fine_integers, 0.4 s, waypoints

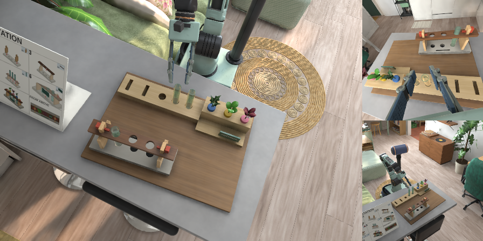R 352 -37 198, 65 21 -73, 31 -95 1, 42. Base. Camera 893 77 974, -45 -6 -89, -34 94 10
35243,-3736,19799,-27883,-4528,-10959,4195,0,0,0

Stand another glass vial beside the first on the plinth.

35290,-3746,15753,-27754,-4595,-10850,4195,-1,-1,0
